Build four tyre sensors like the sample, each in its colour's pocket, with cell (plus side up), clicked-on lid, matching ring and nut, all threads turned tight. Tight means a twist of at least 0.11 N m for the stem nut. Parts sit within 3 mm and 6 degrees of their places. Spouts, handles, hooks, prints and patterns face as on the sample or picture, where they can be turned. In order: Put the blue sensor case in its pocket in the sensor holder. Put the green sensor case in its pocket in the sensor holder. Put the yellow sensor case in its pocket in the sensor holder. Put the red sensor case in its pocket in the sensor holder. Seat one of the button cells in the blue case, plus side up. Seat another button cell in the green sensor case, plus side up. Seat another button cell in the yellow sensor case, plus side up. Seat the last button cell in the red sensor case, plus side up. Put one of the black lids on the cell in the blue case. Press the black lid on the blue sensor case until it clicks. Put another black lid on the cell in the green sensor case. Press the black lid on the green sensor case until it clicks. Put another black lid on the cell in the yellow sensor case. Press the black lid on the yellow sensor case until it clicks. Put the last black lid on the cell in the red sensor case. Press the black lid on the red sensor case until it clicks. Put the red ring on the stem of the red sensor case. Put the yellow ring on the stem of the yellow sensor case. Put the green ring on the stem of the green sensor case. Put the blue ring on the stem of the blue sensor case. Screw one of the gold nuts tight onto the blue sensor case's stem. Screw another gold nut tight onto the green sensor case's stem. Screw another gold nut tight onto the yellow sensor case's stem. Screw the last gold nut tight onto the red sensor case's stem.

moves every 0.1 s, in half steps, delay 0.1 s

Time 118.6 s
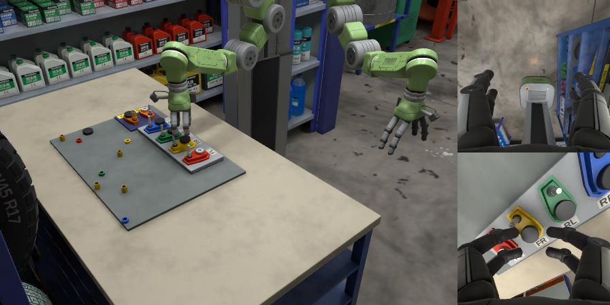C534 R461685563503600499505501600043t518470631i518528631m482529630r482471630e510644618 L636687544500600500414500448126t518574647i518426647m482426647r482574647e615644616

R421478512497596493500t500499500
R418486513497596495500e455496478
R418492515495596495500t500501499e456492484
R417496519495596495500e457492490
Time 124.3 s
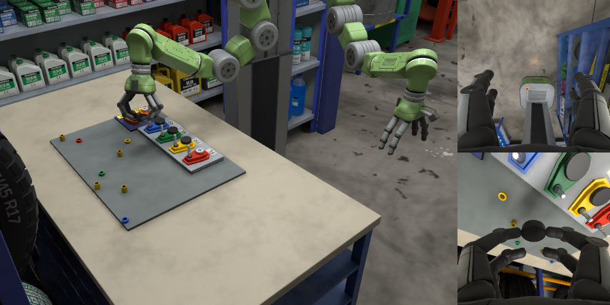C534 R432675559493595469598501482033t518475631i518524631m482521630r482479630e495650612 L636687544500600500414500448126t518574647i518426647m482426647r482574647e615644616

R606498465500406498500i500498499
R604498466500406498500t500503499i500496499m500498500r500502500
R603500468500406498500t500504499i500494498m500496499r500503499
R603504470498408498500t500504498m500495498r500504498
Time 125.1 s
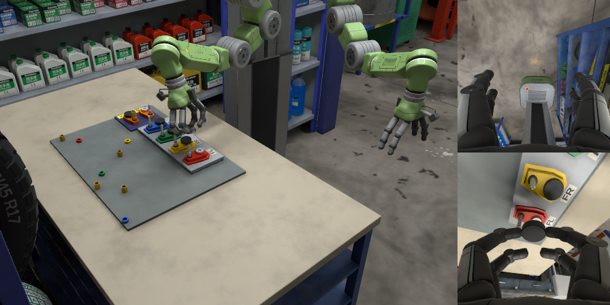C534 R474677545527595487542500591032t518476631i518524631m482517629r482483629e504638611 L636687544500600500414500448126t518574647i518426647m482426647r482574647e615644616

R530544493498468500500i500497499m500502501
R514542501498486500500m500502501r500498501
R504534503498496500500t500502499
R502524502
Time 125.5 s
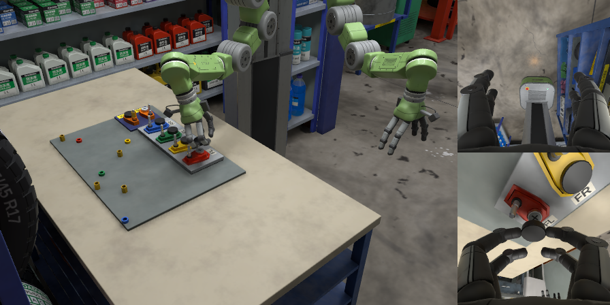C534 R482687543531595495517500599033t518476631i518524631m482520630r482481630e505642609 L636687544500600500414500448126t518574647i518426647m482426647r482574647e615644616

R500514502i500497499m500501500
R500506502r500499500
hold
hold
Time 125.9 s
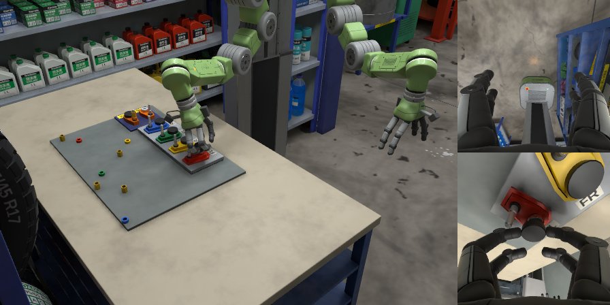C534 R482690543531595495516500599033t518476631i518524631m482520630r482480630e505644609 L636687544500600500414500448126t518574647i518426647m482426647r482574647e615644616

hold
R499506506
R498512510
R499516508t500501500
R499516506
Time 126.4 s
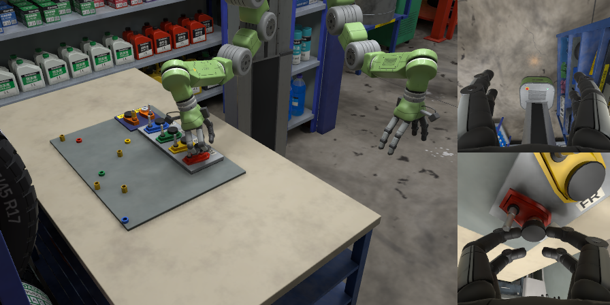C534 R481691544531595495517500599033t518476631i518524631m482521630r482480630e505645610 L636687544500600500414500448126t518574647i518426647m482426647r482574647e615644616

R500512502
R500506502i500498499
R500500502t500501500i500499500
Rt500499500i500501500
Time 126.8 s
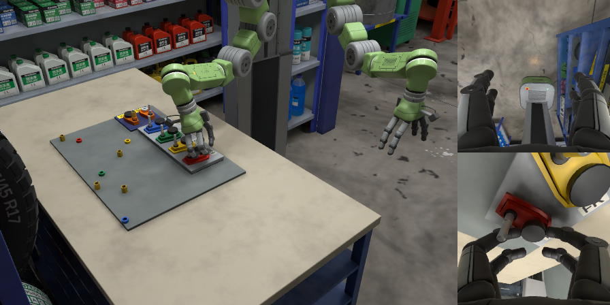C534 R481694544531595495517500599033t518475631i518524631m482521630r482480630e505646610 L636687544500600500414500448126t518574647i518426647m482426647r482574647e615644616

Ri500501500m500502500r500498500
Rt500498500i500502500m500503500r500497500
Rt500497500i500503500m500504500r500496500
Rt500494500i500506500m500507500r500493500
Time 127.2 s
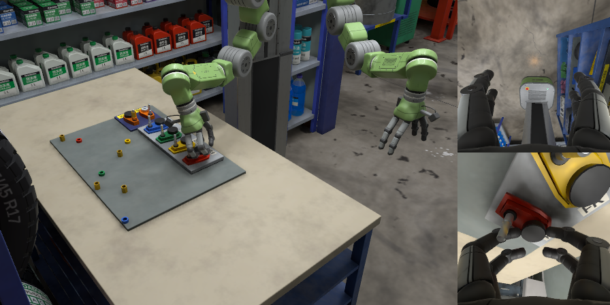C534 R481694544531595495517500599037t518474631i518526631m482523630r482478630e505646610 L636687544500600500414500448126t518574647i518426647m482426647r482574647e615644616

Rt500496499i500504499r500493500
Rt500499499i500502499m500505500
R502494502
R502486502t500501500
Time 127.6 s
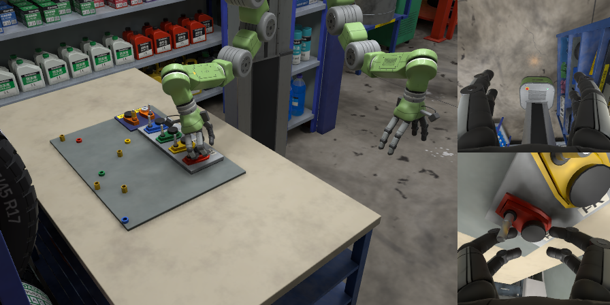C534 R481694544531595495517500599045t518469631i518530631m482528630r482471630e505646610 L636687544500600500414500448126t518574647i518426647m482426647r482574647e615644616

R502482502t500501500i500496500m500495500r500505500
R502482500t500507500i500495500m500495500r500505500
R504486501t500506500m500495500
Ri500495500m500495500r500505500
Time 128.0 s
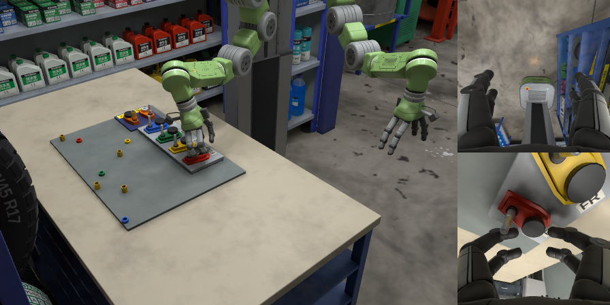C534 R481691544531595494517500599040t518472630i518527630m482526630r482474630e505645610 L636687544500600500414500448126t518574647i518426647m482426647r482574647e615644616

Rt500502500i500495500m500495500r500505500
Ri500495500m500495500
Rt500502500i500495500m500495500r500505500
Rt500503500i500495500m500495500r500505500
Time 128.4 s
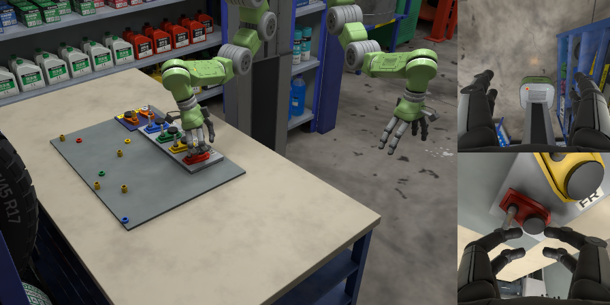C534 R482690544531595494517500599029t518477630i518522630m482521630r482479630e505644610 L636687544500600500414500448126t518574647i518426647m482426647r482574647e615644616

Rt500504500i500495500m500495500
R502500502t500504500i500495500m500495500r500505500
R502502502t500504500i500495500m500495500r500505500
R500504502t500504500i500495500m500495500
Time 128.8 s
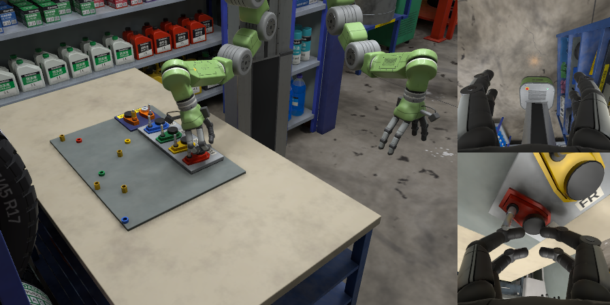C534 R482690544531595495517500599019t518481631i518516630m482515630r482484630e505645610 L636687544500600500414500448126t518574647i518426647m482426647r482574647e615644616

R500508502t500504500i500495500m500496500r500505500
R500512502t500504500
R501518504t500504500e502500500
R501522504t500503501e502502502
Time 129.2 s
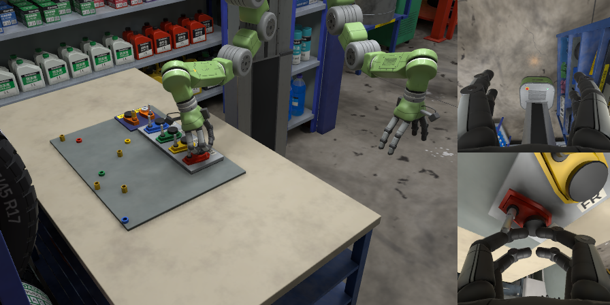C534 R481692543530595494517501599007t518487629i518510629m482510630r482489630e505645610 L636687544500600500414500448126t518574647i518426647m482426647r482574647e615644616

R501528504t500502502e502508502
R502532502502500498500t500502500i500495499m500491495r500509495e502516500
R501536504t500508496i500485493m500481488r500518488
R501538504t500511493i500479488m500478483r500522483
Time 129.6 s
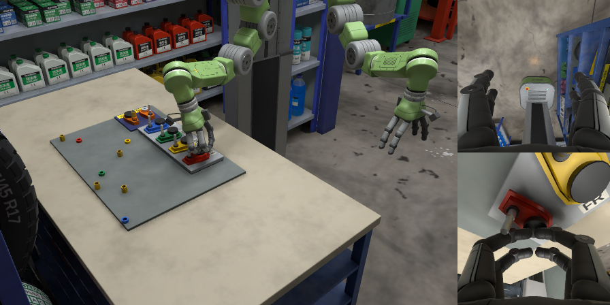C534 R482692543529596494517502599002t518491627i518508626m482508630r482492629e505645610 L636687545500600500414500448126t518574647i518426647m482426647r482574647e615644616

R501536506t500509497i500485493m500482487r500518487
Rt500507500i500487496m500484490r500516490
Rm500485490r500515491
Rt500506501i500488497r500514491
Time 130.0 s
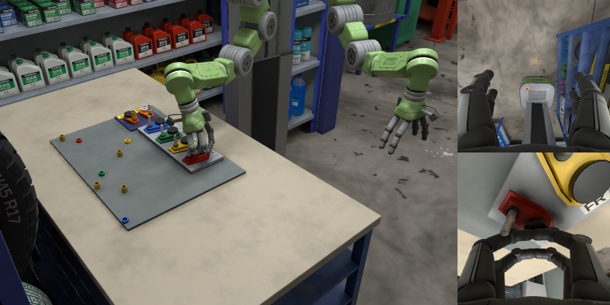C534 R482693543527596494517502599000t518493624i518505623m482505628r482495628e505646610 L636687545500600500414500448126t518574647i518426647m482426647r482574647e615644616

Ri500489498m500486491
Rt500505501m500487491r500513492
R501528506i500490498
R501518506r500512492
R501504506t500505501m500488492
R497488508t500504501i500492498m500489492r500511493
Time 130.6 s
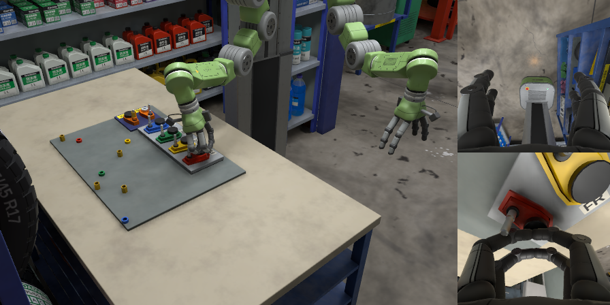C534 R482693543528596495517501599000t518492625i518504625m482505628r482495628e505645610 L636687545500600500414500448126t518574647i518426647m482426647r482574647e615644616

R486468510501502496500t500498502i500501501m500498497r500501497
R469450513500504500500t500489503i500514503m500511501r500488501
R448442519500506502500t500484505i500520504m500518502r500482503
R424446525501508506500t500487503e474466487
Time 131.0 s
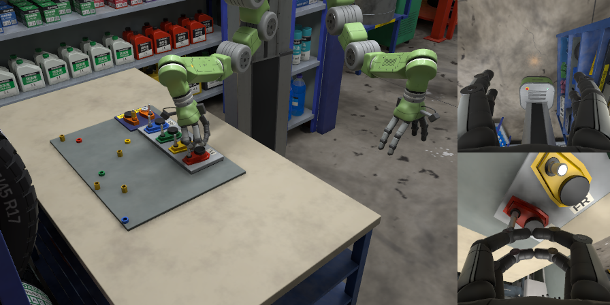C534 R475685545528596495519500598015t518483630i518514629m482513629r482486629e503639609 L636687544500600500414500448126t518574647i518426647m482426647r482574647e615644616

R401454530502510509500e464470483
R390466533502512509500e457478482
R384476532502512509500e451484481
R384486532502512511500e448488482
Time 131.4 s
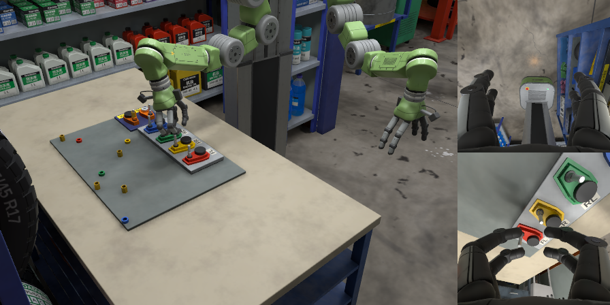C534 R456678550523597494526500597032t518476631i518523631m482523630r482477631e497635607 L636687544500600500414500448126t518574647i518426647m482426647r482574647e615643616

R386494534504512511500e446488484
R386500536504514511500e444488486
R386506534504514511500e441488487
R384514533502512513500e437494488
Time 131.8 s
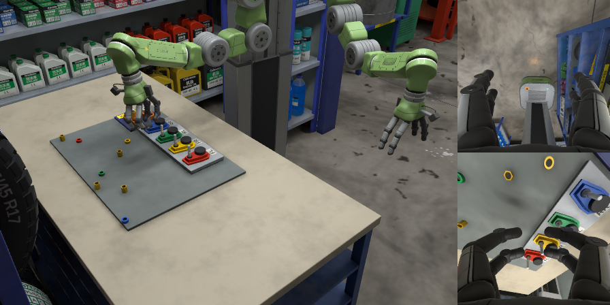C534 R432677557517598494535499594032t518476631i518523631m482524630r482477631e486632603 L636687544500600500414500448126t518574647i518426647m482426647r482574647e615644616

R384526533502512513500
R384536533504512513500
R384544532504514511500
R384550532504514511500
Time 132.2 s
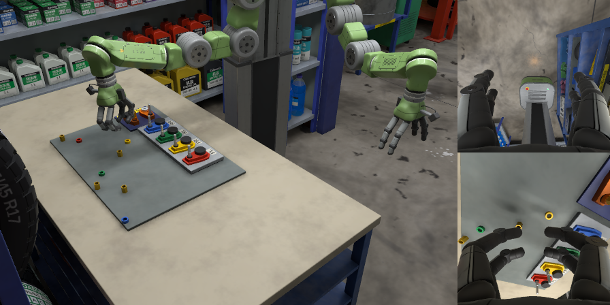C534 R408683564510599496542499591032t518476631i518523631m482524630r482477631e472631601 L636687544500600500414500448126t518574647i518426647m482426647r482574647e615644616

R384554532504512513500
R389552530504512513500
R402544527502512511500
R423534520502510511500
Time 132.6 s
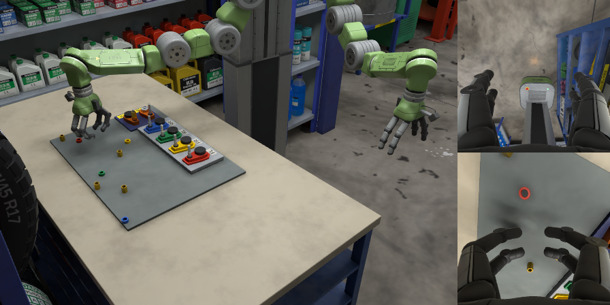C534 R384694570505600499551498586032t518476631i518523631m482524630r482477631e455630599 L635687544500600500414500448126t518574647i518426647m482426647r482574647e615644616

R448524515
R472514507501504506500
R487506502
hold
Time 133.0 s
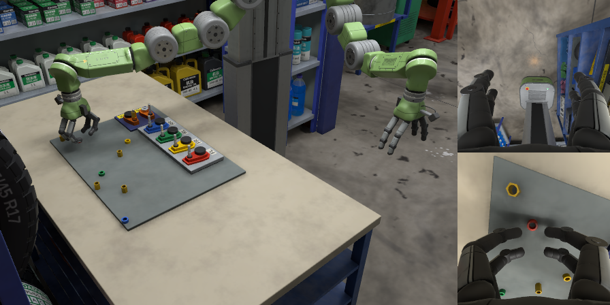C534 R374698573501600500554499584032t518476631i518523631m482524630r482477631e446626599 L636687544500600500414500448126t518574647i518426647m482426647r482574647e615644616

hold
hold
hold
R502504502
R502508502
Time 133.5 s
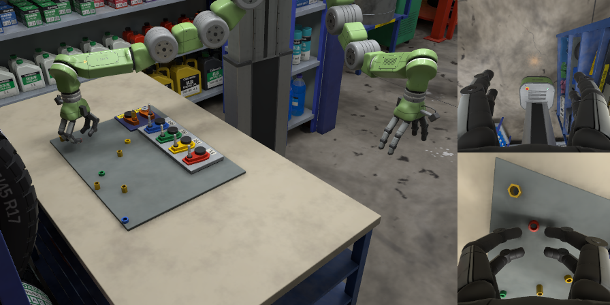C534 R374698573500600500554500584032t518476631i518523631m482524630r482477631e446626599 L636687544500600500414500448126t518574647i518426647m482426647r482574647e615644616

R502516502
R502520502
R502518502
R502514502t500506500i500497500m500498500r500503500
